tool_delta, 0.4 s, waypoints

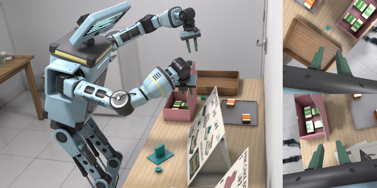R 152 746 1522, 16 85 50, 96 -1 -29, 30. L 234 655 1887, 11 99 -6, -99 10 -8, 30. Base. Camera 974, -5 43 90, 99 11 0

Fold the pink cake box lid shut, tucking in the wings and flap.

R499498505500500500500 L545504577489485543500 B500500500
